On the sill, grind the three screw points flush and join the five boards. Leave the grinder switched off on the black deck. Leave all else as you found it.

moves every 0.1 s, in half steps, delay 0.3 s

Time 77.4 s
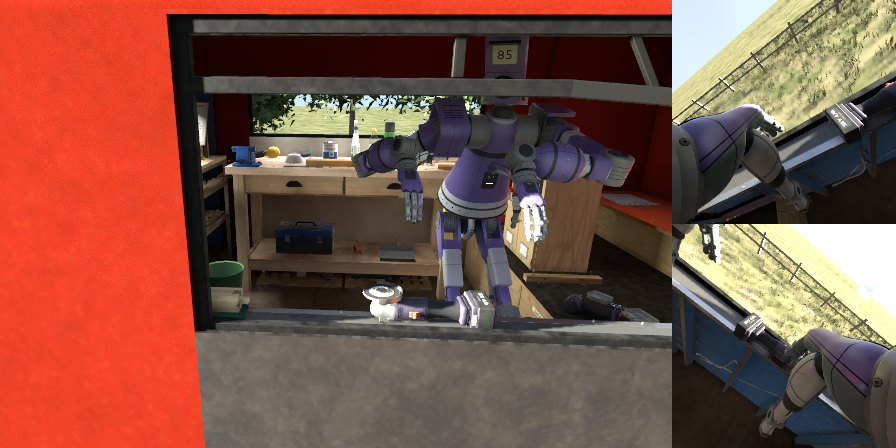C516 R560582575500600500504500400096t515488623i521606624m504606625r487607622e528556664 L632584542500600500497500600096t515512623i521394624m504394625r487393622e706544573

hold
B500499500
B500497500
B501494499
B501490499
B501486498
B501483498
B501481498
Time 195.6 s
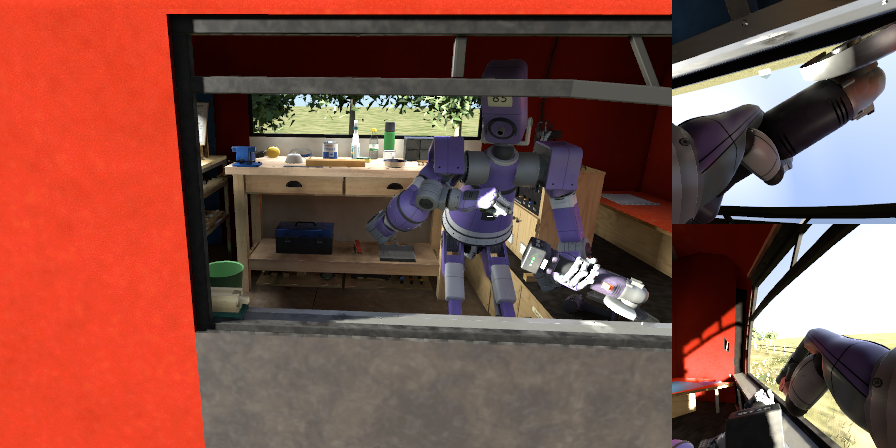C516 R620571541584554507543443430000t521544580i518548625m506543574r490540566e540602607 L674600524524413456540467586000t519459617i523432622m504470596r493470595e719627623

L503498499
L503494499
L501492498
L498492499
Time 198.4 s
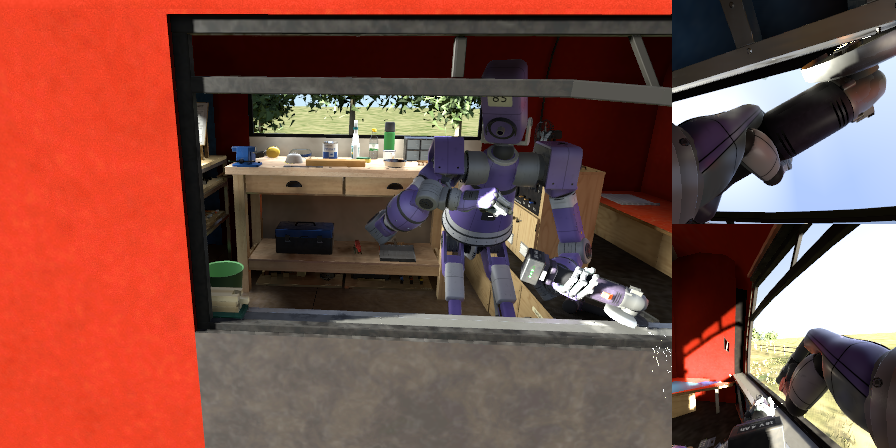C516 R620571541584554507543443430000t521544580i518548625m506543574r490540566e540602607 L675607524523413456538467586000t518459617i523432622m504470596r493470595e718627622

hold
hold
hold
L500492500
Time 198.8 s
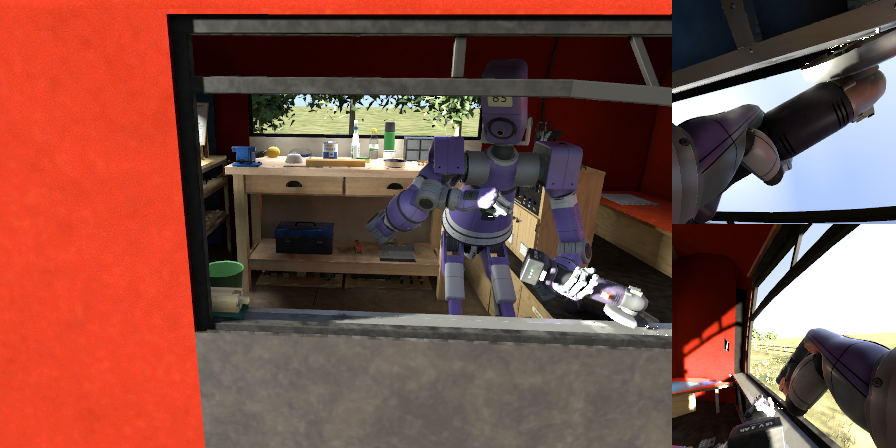C516 R620571541584554507543443430000t521544580i518548625m506543574r490540566e540602607 L675607524523413456538467586000t518459617i523432622m504470596r493470595e718627622

hold
hold
hold
hold
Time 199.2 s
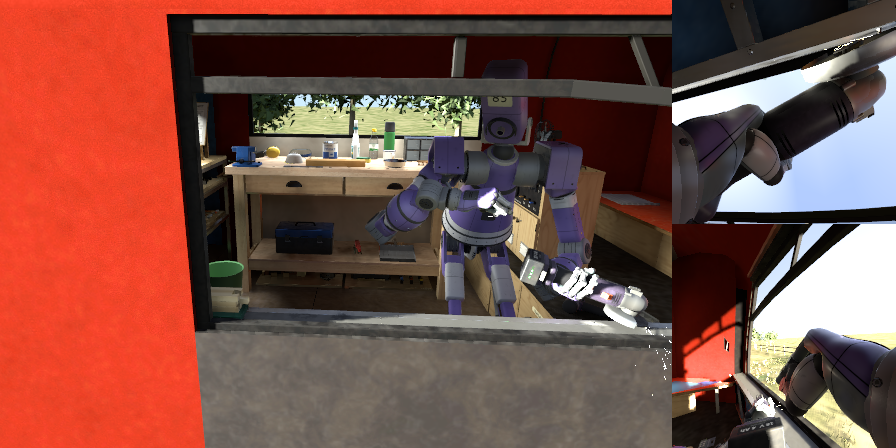C516 R620571541584554507543443430000t521544580i518548625m506543574r490540566e540602607 L674607524523413456538467586000t518459617i523432622m504470596r493470595e718627622

hold
hold
hold
hold
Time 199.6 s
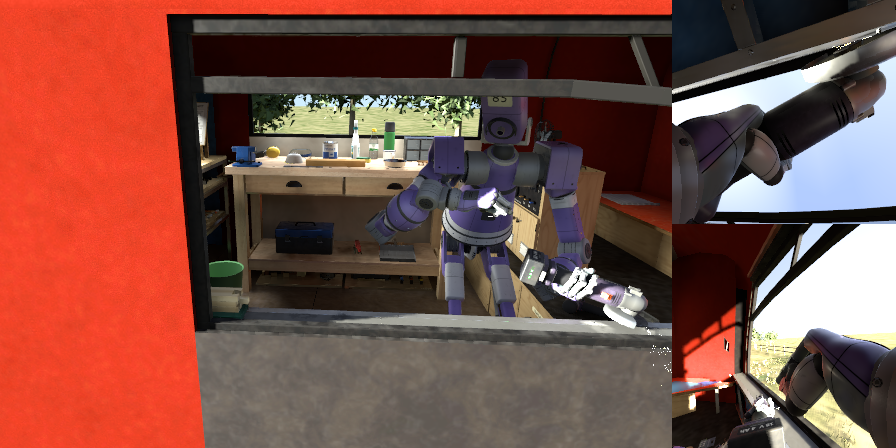C516 R620571541584554507543443430000t521544580i518548625m506543574r490540566e540602607 L674608524523413456538467586000t518459617i523432622m504470596r493470595e718627622

hold
hold
hold
hold
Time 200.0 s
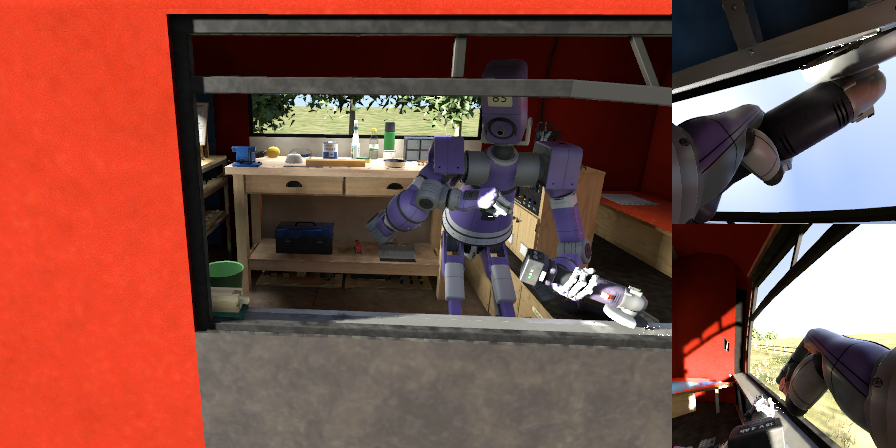C516 R620571541584554507543443430000t521544580i518548625m506543574r490540566e540602607 L674608524523413456538467586000t518459617i523432622m504470596r493470595e718627622

L498490499
hold
hold
hold
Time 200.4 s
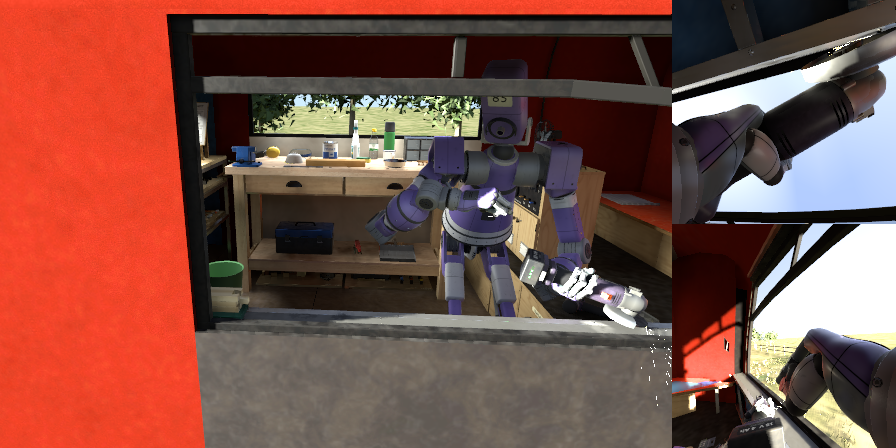C516 R620571541584554507543443430000t521544580i518548625m506543574r490540566e540602607 L674608524523413456538467586000t518459617i523432622m504470596r493470595e718627622

L501492498
hold
hold
L498490499
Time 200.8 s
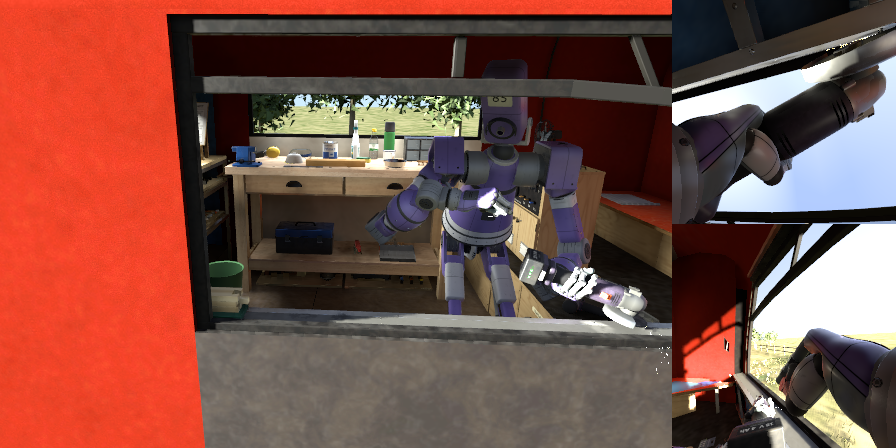C516 R620571541584554507543443430000t521544580i518548625m506543574r490540566e540602607 L674607524523413456538467586000t518459617i523432622m504470596r493470595e718627622

hold
hold
hold
L501492498
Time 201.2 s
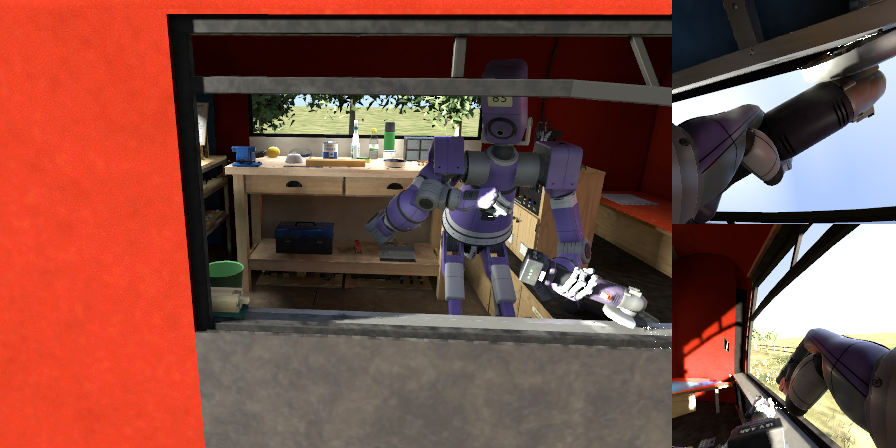C516 R620571541584554507543443430000t521544580i518548625m506543574r490540566e540602607 L674608524523413456538467586000t518459617i523432622m504470596r493470595e718628622

hold
L498492499
hold
hold
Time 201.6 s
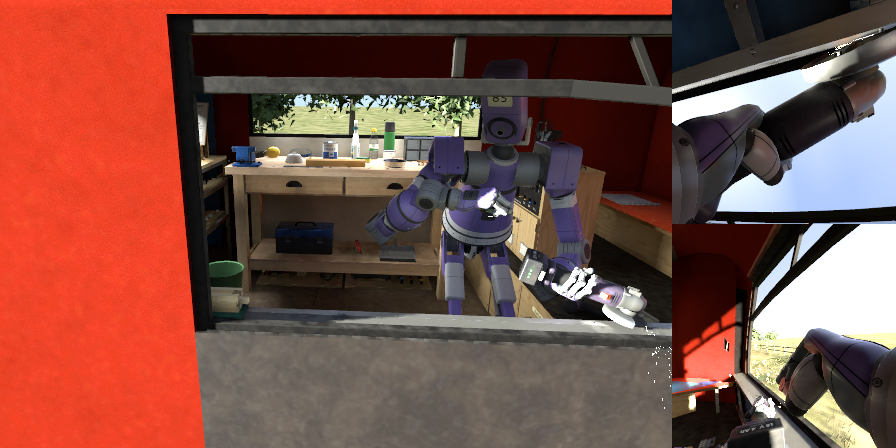C516 R620571541584554507543443430000t521544580i518548625m506543574r490540566e540602607 L674608524523413456538467586000t518459617i523432622m504470596r493470595e718628622

hold
hold
hold
hold
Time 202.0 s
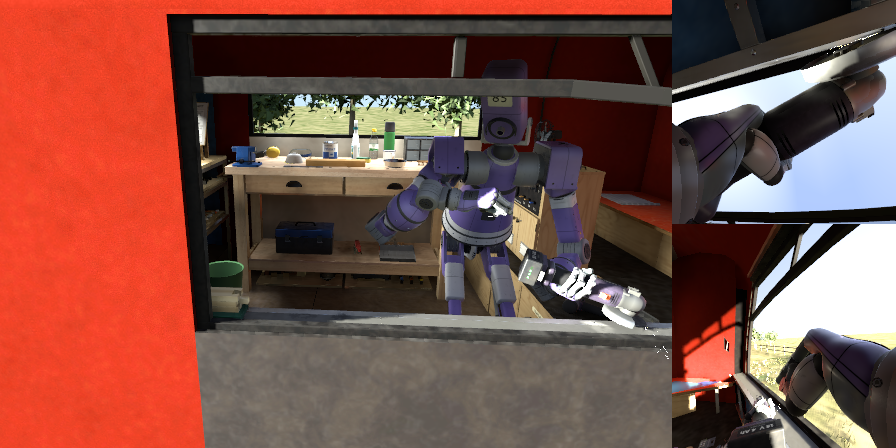C516 R620571541584554507543443430000t521544580i518548625m506543574r490540566e540602607 L674608525523413456538467586000t518459617i523432622m504470596r493470595e717628622

hold
L498492499
hold
hold
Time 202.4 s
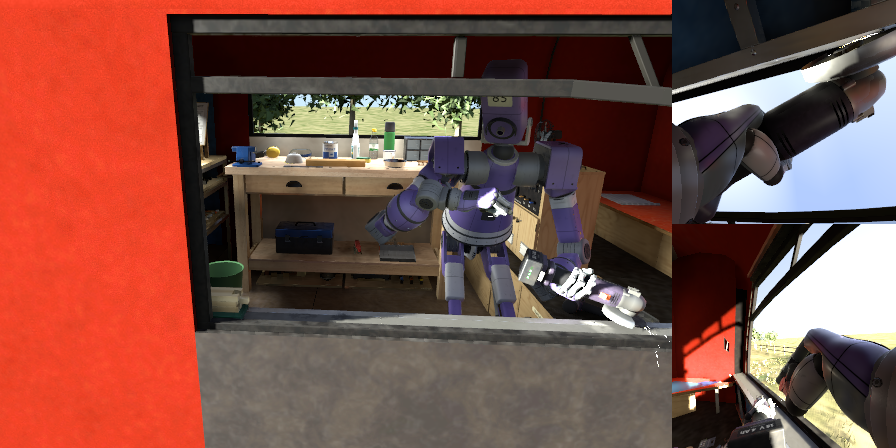C516 R620571541584554507543443430000t521544580i518548625m506543574r490540566e540602607 L674608525523413456538467586000t518459617i523432622m504470596r493470595e717628622

hold
hold
hold
hold
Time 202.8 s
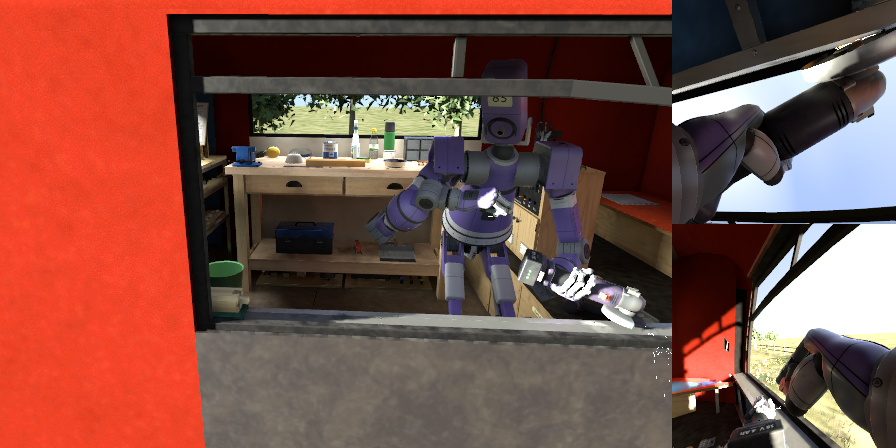C516 R620571541584554507543443430000t521544580i518548625m506543574r490540566e540602607 L673608525523413456538467586000t518459617i523432622m504470596r493470595e717628622

L498490499
hold
hold
hold
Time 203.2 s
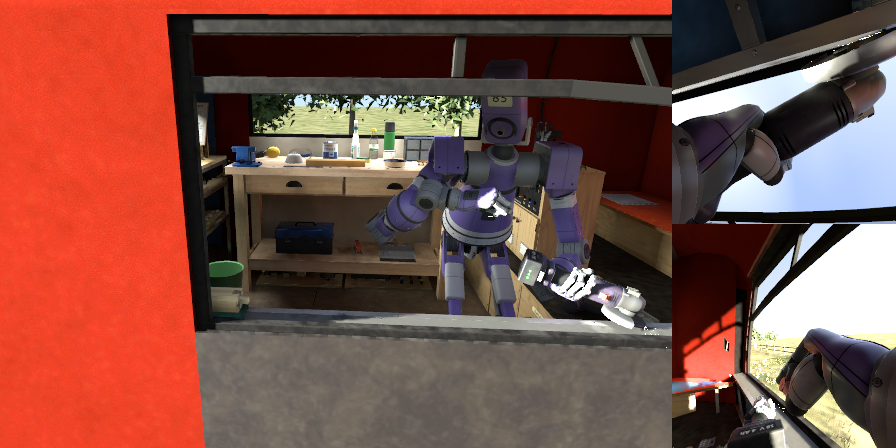C516 R620571541584554507543443430000t521544580i518548625m506543574r490540566e540602607 L673608525523413456538467586000t518459617i523432622m504470596r493470595e717628622

hold
hold
hold
hold
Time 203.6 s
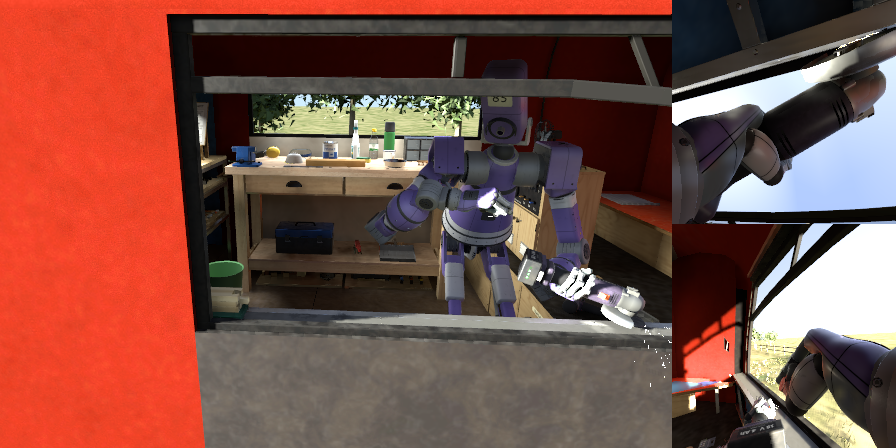C516 R620571541584554507543443430000t521544580i518548625m506543574r490540566e540602607 L673608525523413456538467586000t518459617i523432622m504470596r493470595e717628622

hold
hold
L503492499
hold
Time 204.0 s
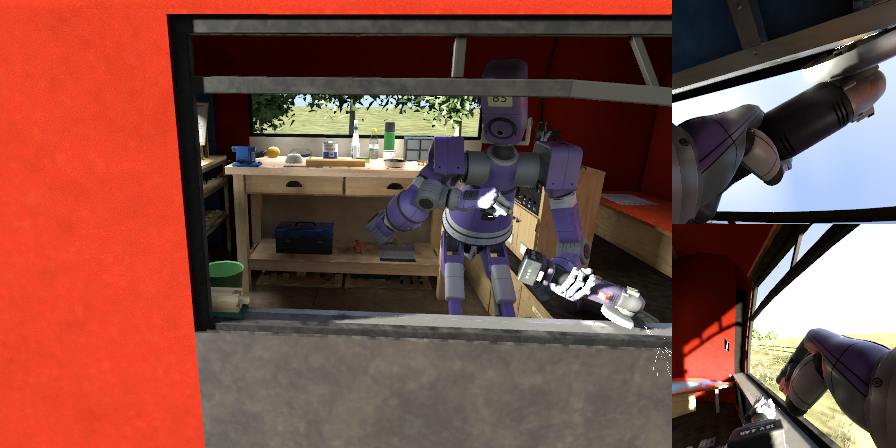C516 R620571541584554507543443430000t521544580i518548625m506543574r490540566e540602607 L673608525523413456538467586000t518459617i523432622m504470596r493470595e717628622

hold
L501490498
hold
hold
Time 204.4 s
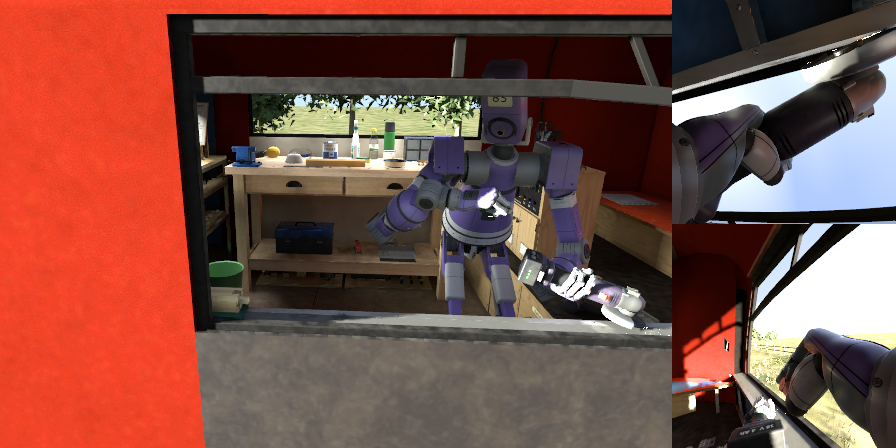C516 R620571541584554507543443430000t521544580i518548625m506543574r490540566e540602607 L673608525523413456538467586000t518459617i523432622m504470596r493470595e717628622

hold
hold
hold
hold
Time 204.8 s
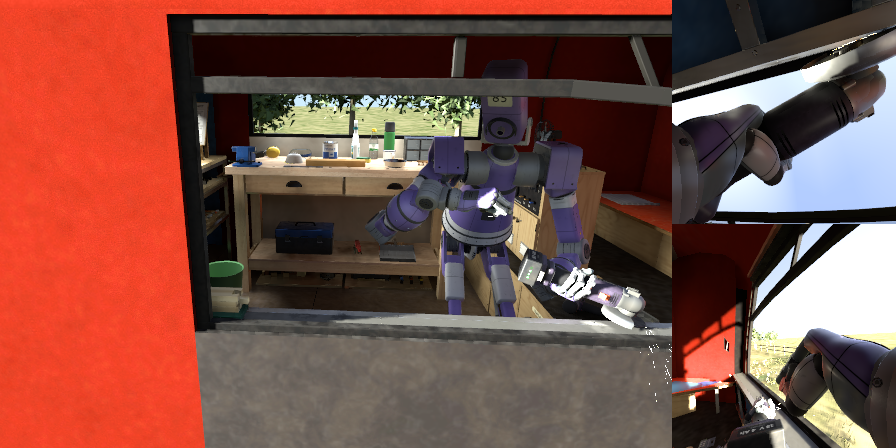C516 R620571541584554507543443430000t521544580i518548625m506543574r490540566e540602607 L673608525523413456538467586000t518459617i523432622m504470596r493470595e717628622

hold
hold
hold
hold
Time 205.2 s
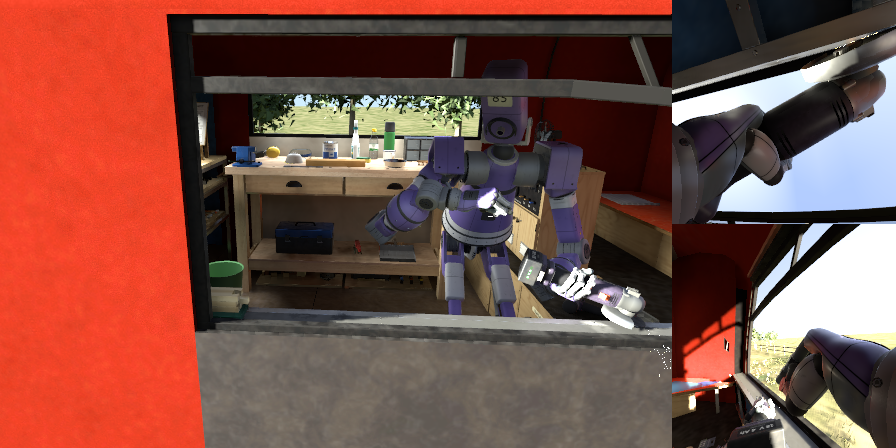C516 R620571541584554507543443430000t521544580i518548625m506543574r490540566e540602607 L673608525523413456538467586000t518459617i523432622m504470596r493470595e717628622

hold
hold
L499490497
hold
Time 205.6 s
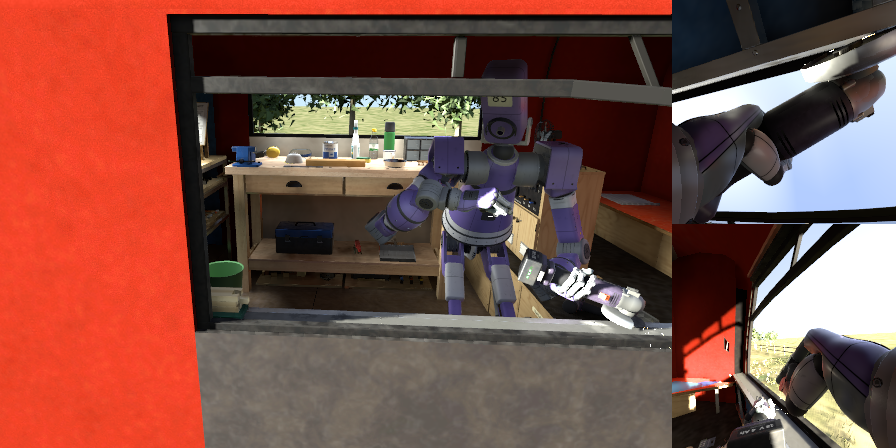C516 R620571541584554507543443430000t521544580i518548625m506543574r490540566e540602607 L673608525523413456538467586000t518459617i523432622m504470596r493470595e717628622

hold
L500490500
hold
hold
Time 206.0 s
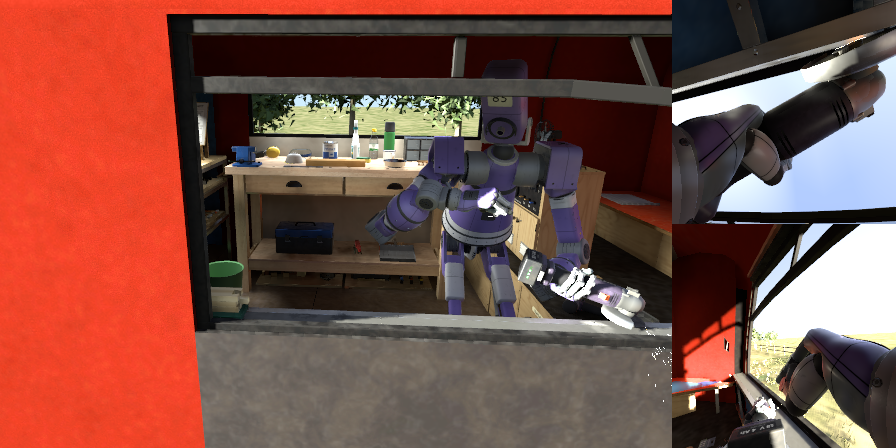C516 R620571541584554507543443430000t521544580i518548625m506543574r490540566e540602607 L673608524523413456538467586000t518459617i523432622m504470596r493470595e717628622

hold
hold
hold
hold
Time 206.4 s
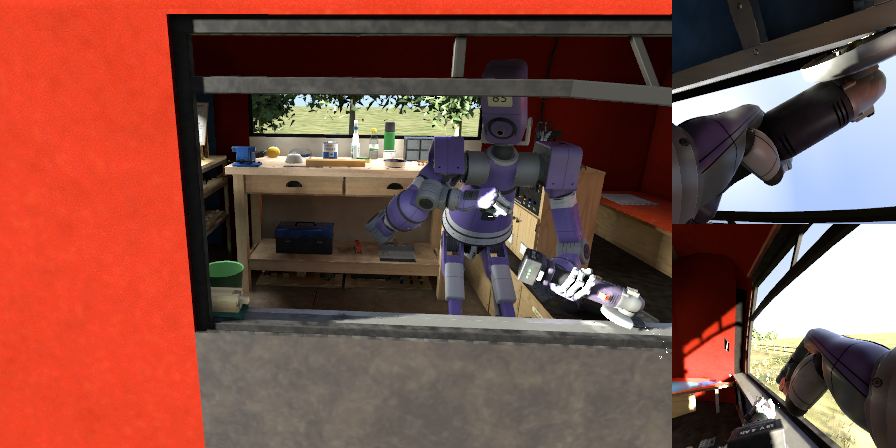C516 R620571541584554507543443430000t521544580i518548625m506543574r490540566e540602607 L673608525523413456538467586000t518459617i523432622m504470596r493470595e717628622

L500490500
hold
hold
L501490498
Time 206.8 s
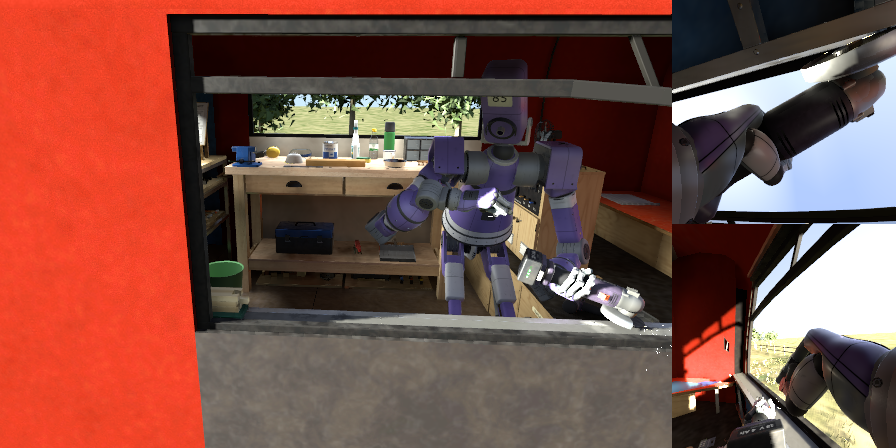C516 R620571541584554507543443430000t521544580i518548625m506543574r490540566e540602607 L673608525523413456538467586000t518459617i523432622m504470596r493470595e717628622

hold
hold
hold
hold
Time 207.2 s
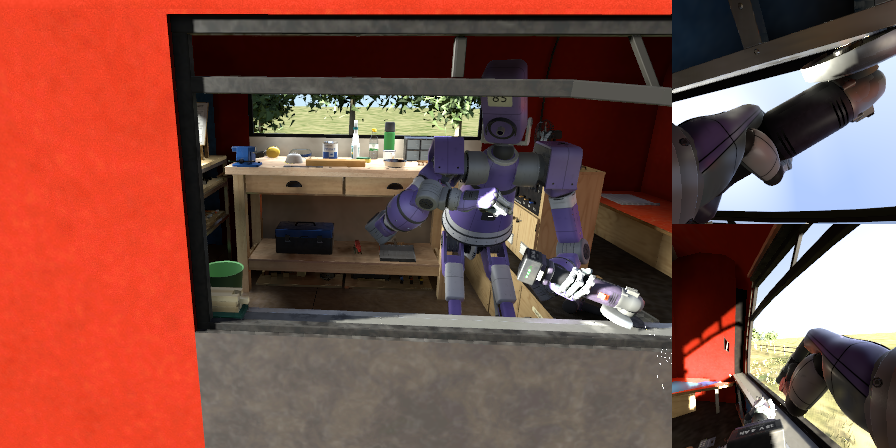C516 R620571541584554507543443430000t521544580i518548625m506543574r490540566e540602607 L673608525523413456538467586000t518459617i523432622m504470596r493470595e717628622

L503486499
L503482497
L506480496
L506478496
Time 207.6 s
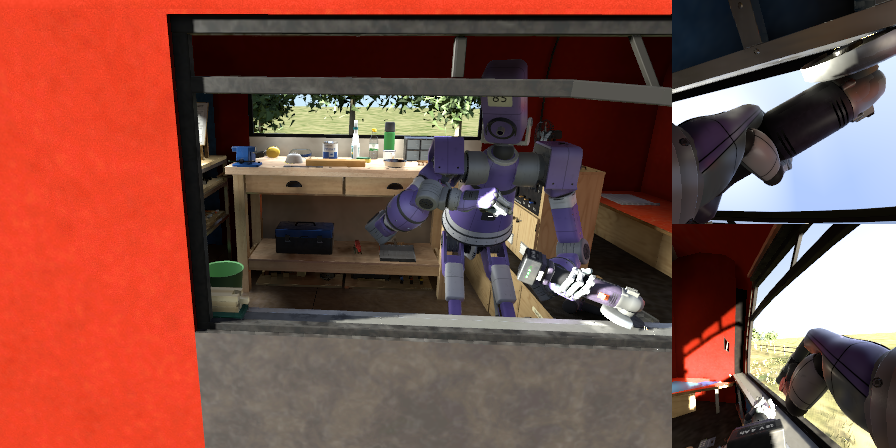C516 R620571541584554507543443430000t521544580i518548625m506543574r490540566e540602607 L673608525523413456538467586000t518459617i523432622m504470596r493470595e717628622

L505472498
L504468500
L504464500
L504466500
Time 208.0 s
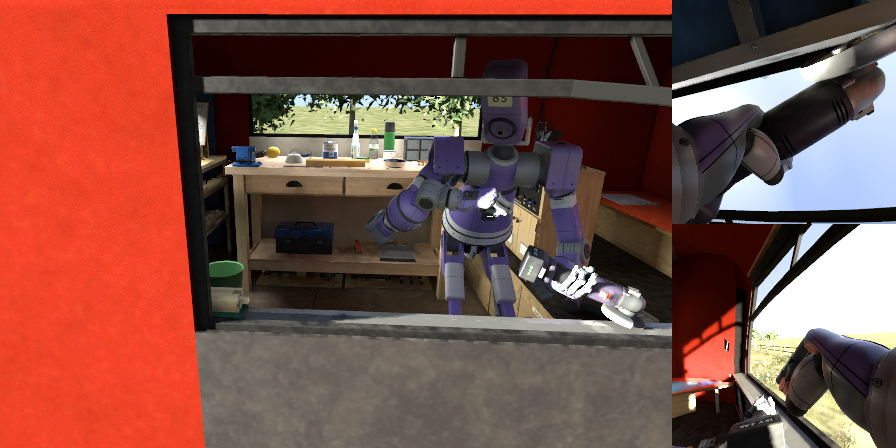C516 R620571540584554507543443430000t521544580i518548625m506543574r490540566e540602607 L674606524524414456539467586000t519459617i523432622m504470596r493470595e717628622

L503474499
hold
hold
hold
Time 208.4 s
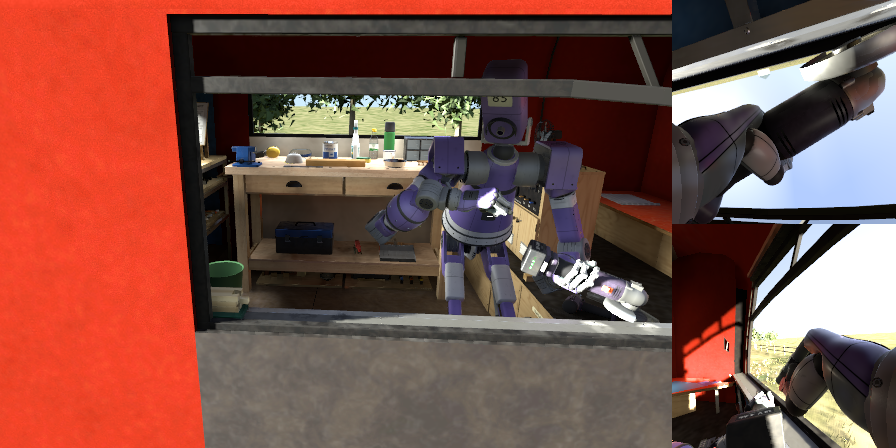C516 R620571540584554507543443430000t521544580i518548625m506543574r490540566e540602607 L674601524524414456539467586000t519459617i523432622m504470596r493470595e718627623

hold
hold
hold
hold
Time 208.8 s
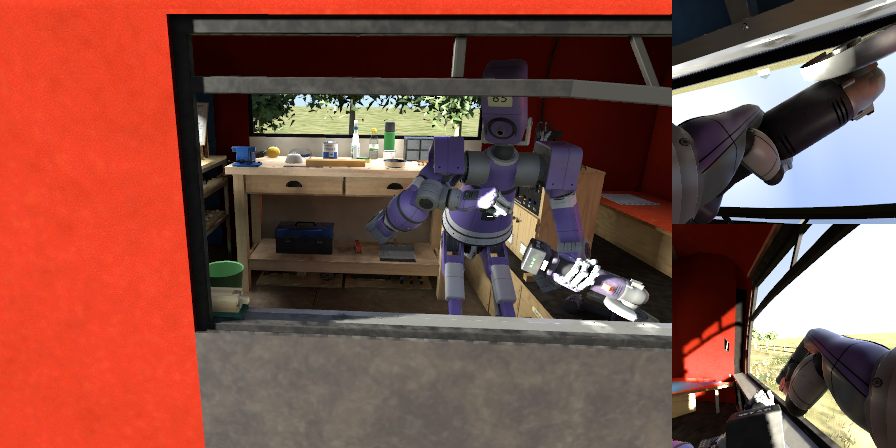C516 R620571540584554507543443430000t521544580i518548625m506543574r490540566e540602607 L675601524524414456539467586000t519459617i523432622m504470596r493470595e718627623

hold
hold
hold
hold
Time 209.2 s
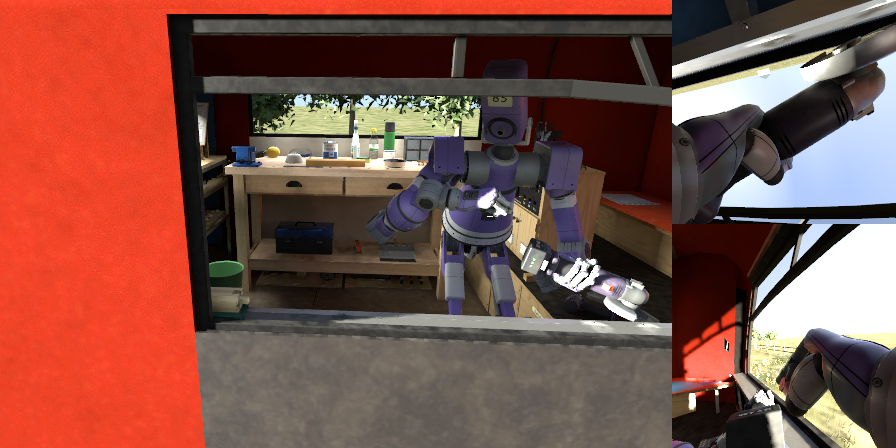C516 R620571540584554507543443430000t521544580i518548625m506543574r490540566e540602607 L675601524524414456539467586000t519459617i523432622m504470596r493470595e718627623

hold
hold
hold
hold
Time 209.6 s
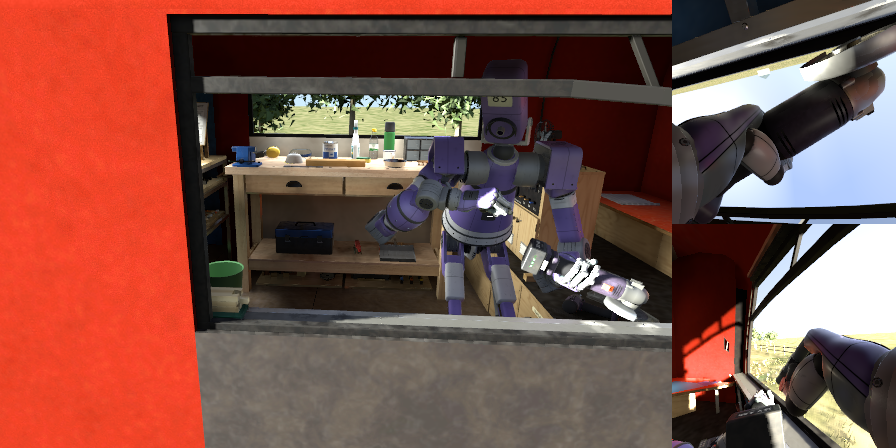C516 R620571540584554507543443430000t521544580i518548625m506543574r490540566e540602607 L675601524524414456539467586000t519459617i523432622m504470596r493470595e718627623

hold
hold
hold
hold
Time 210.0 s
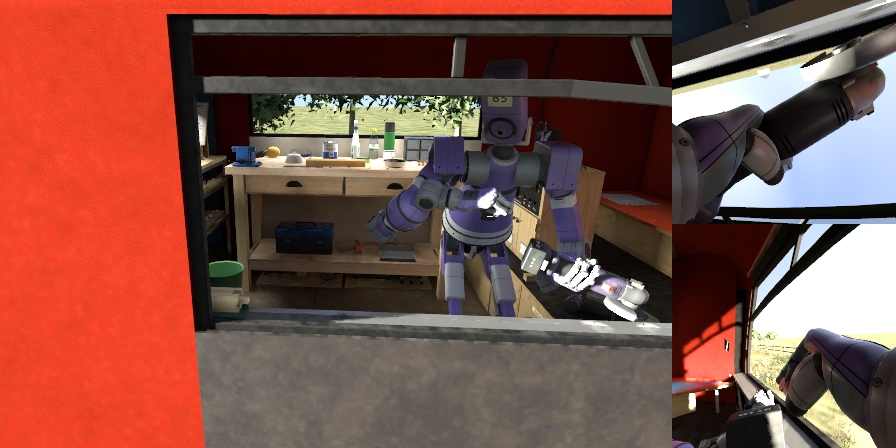C516 R620571540584554507543443430000t521544580i518548625m506543574r490540566e540602607 L675601524524414456539467586000t519459617i523432622m504470596r493470595e718627623

hold
hold
hold
hold
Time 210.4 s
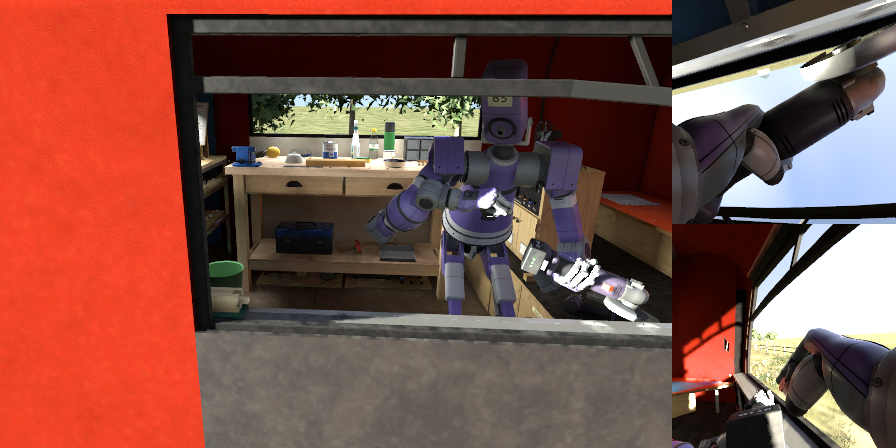C516 R620571540584554507543443430000t521544580i518548625m506543574r490540566e540602607 L675601524524414456539467586000t519459617i523432622m504470596r493470595e718627623

hold
hold
hold
hold
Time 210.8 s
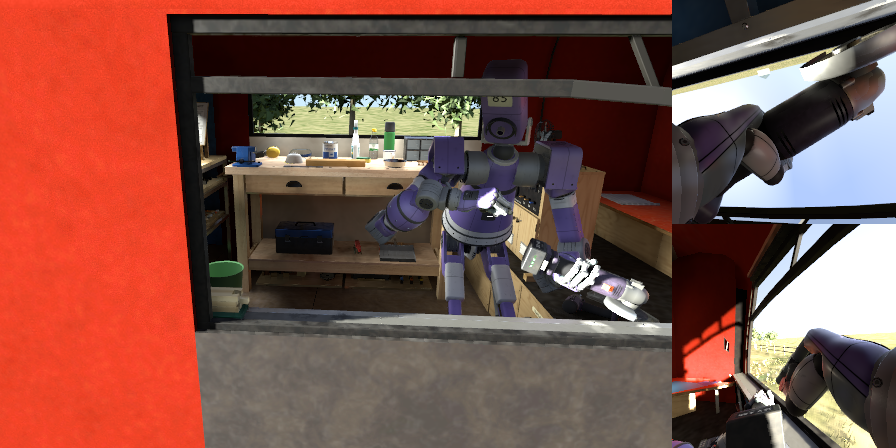C516 R620571540584554507543443430000t521544580i518548625m506543574r490540566e540602607 L675601524524414456539467586000t519459617i523432622m504470596r493470595e718627623

hold
hold
hold
hold
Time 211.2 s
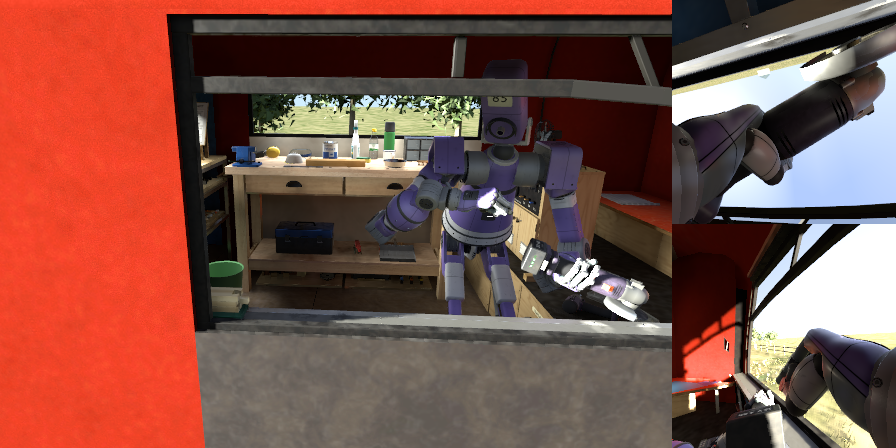C516 R620571540584554507543443430000t521544580i518548625m506543574r490540566e540602607 L675601524524414456539467586000t519459617i523432622m504470596r493470595e718627623

hold
hold
hold
hold
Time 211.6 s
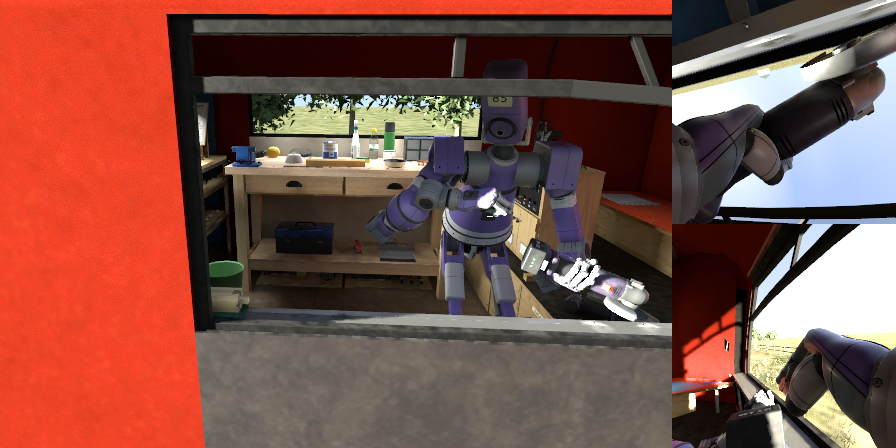C516 R620571540584554507543443430000t521544580i518548625m506543574r490540566e540602607 L675601524524414456539467586000t519459617i523432622m504470596r493470595e718627623

hold
hold
hold
hold
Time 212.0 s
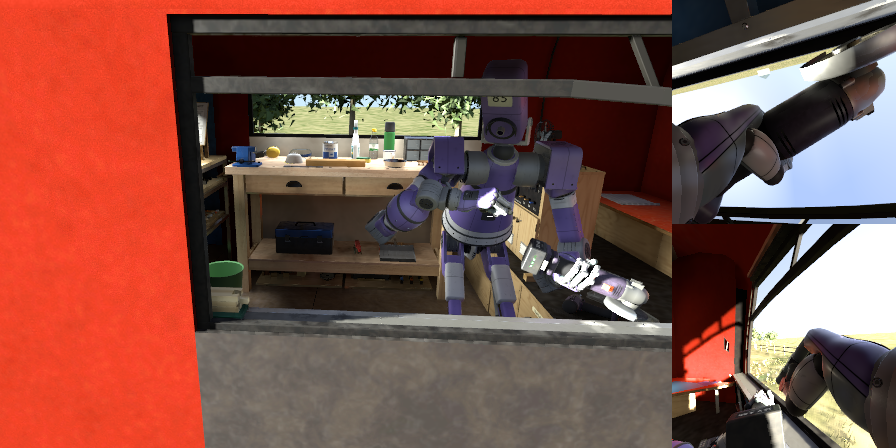C516 R620571540584554507543443430000t521544580i518548625m506543574r490540566e540602607 L675601524524414456539467586000t519459617i523432622m504470596r493470595e718627623

hold
hold
hold
hold
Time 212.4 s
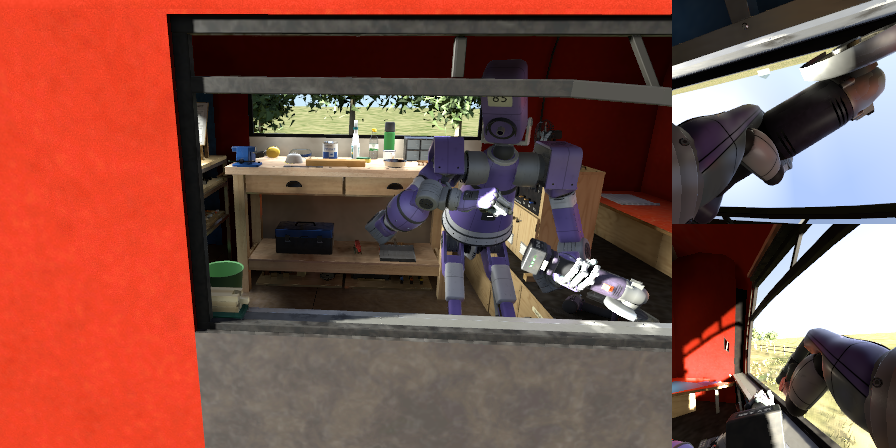C516 R620571540584554507543443430000t521544580i518548625m506543574r490540566e540602607 L675601524524414456539467586000t519459617i523432622m504470596r493470595e718627623

hold
hold
hold
hold
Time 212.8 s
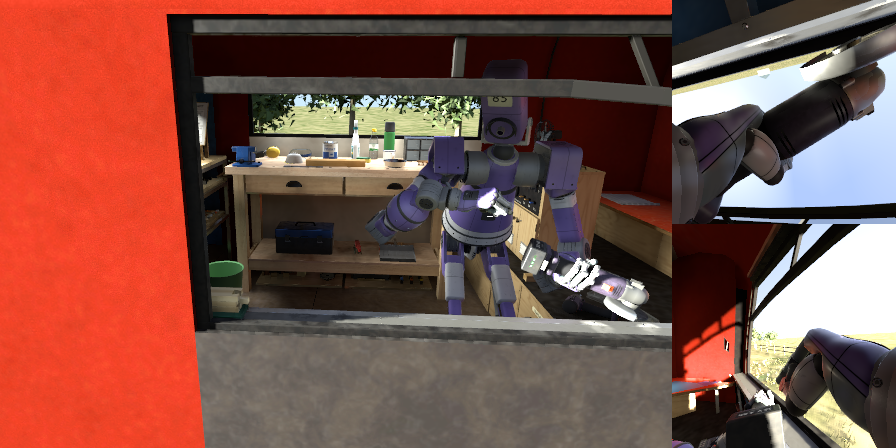C516 R620571540584554507543443430000t521544580i518548625m506543574r490540566e540602607 L675601524524414456539467586000t519459617i523432622m504470596r493470595e718627623

hold
hold
hold
hold
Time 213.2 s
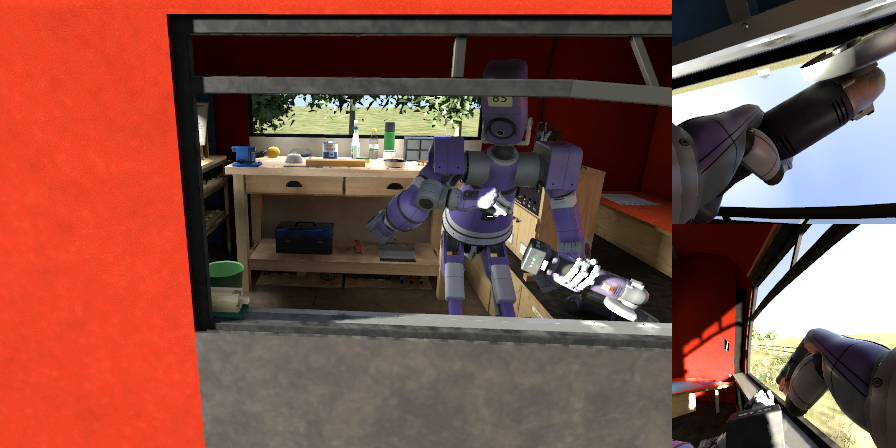C516 R620571540584554507543443430000t521544580i518548625m506543574r490540566e540602607 L675601524524414456539467586000t519459617i523432622m504470596r493470595e718627623

hold
hold
hold
hold
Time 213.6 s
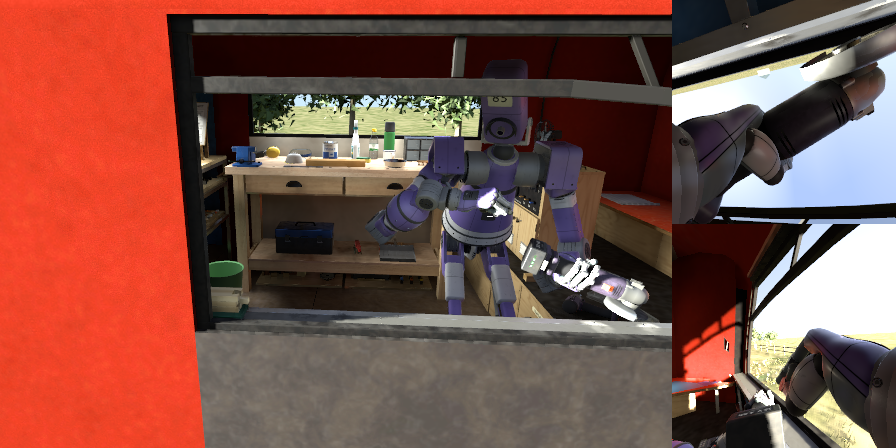C516 R620571540584554507543443430000t521544580i518548625m506543574r490540566e540602607 L675601524524414456539467586000t519459617i523432622m504470596r493470595e718627623

hold
hold
hold
hold
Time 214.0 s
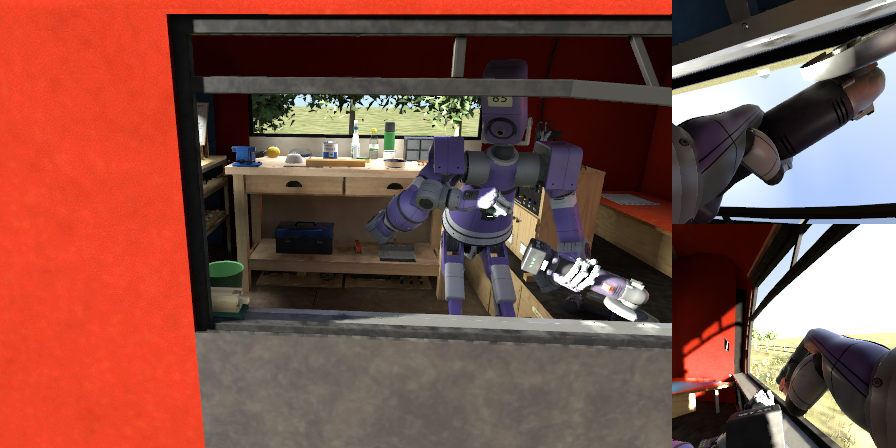C516 R620571540584554507543443430000t521544580i518548625m506543574r490540566e540602607 L675601524524414456539467586000t519459617i523432622m504470596r493470595e718627623

hold
hold
hold
hold
